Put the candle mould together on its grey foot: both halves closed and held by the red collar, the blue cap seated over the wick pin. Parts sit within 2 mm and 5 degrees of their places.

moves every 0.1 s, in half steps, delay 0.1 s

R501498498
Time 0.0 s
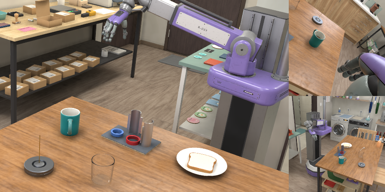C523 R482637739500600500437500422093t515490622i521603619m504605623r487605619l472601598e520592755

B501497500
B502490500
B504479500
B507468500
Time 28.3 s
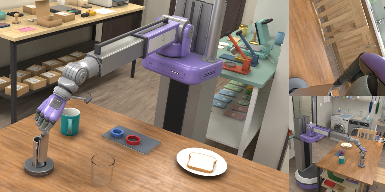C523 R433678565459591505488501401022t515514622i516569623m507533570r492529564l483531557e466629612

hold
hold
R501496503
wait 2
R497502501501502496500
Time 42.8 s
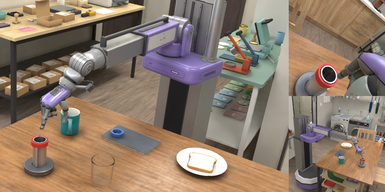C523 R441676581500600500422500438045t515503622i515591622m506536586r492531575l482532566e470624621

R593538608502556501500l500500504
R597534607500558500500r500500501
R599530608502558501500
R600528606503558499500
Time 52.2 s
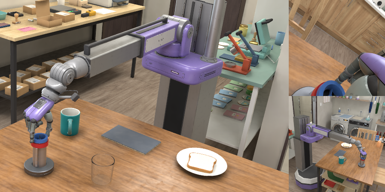C523 R429682565502600501436502423029t514510623i515576623m507533571r492529565l483531556e457630610

R501450504t501493499i500512499m500501508r500501505l500500505
R504442508t500492500i500513499m500502509r500501505l499500510
R507440511t500495500m499503509l500500506
R511444517t500499500m499502508r500501503l500501508
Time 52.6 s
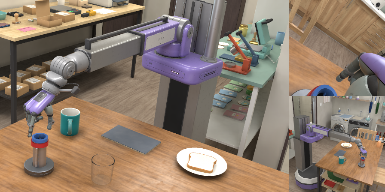C523 R429675566502600501436502423043t515503622i515587622m507534578r492529569l483531561e457623610

R517448523t500502500r499501503l500501506
R523452530t500503500m500501503r499501503l500501506
R530452536m500501502r499501503l500501502
R534456542r500501503l500501502
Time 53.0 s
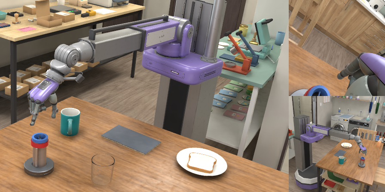C523 R432665569502600501436501423046t515502622i515591622m506536586r491531575l482531568e460615614

R531462539l500501502
R525470532r500500501
R514484520
hold
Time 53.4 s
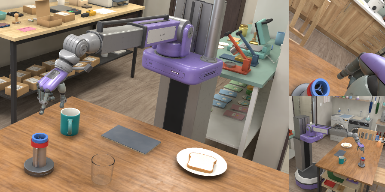C523 R438658576501600500436501423045t515504622i515591622m506536587r491532578l481532570e465609621

hold
hold
hold
hold
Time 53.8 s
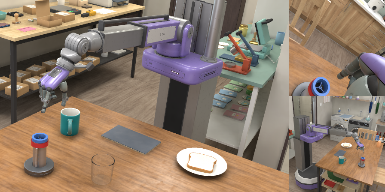C523 R439658577502600501436502423045t515504622i515591622m506536587r491532578l481532570e466609622

hold
hold
hold
hold
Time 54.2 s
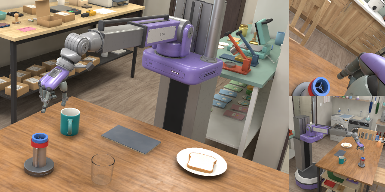C523 R439658577502600501436502423045t515504622i515591622m506536587r491532578l481532570e466609622

hold
hold
hold
hold
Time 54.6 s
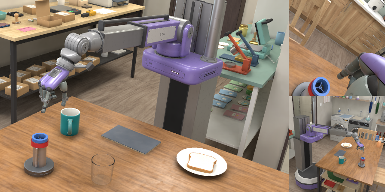C523 R439658577502600501436502423045t515504622i515591622m506536587r491532578l481532570e466609622

done
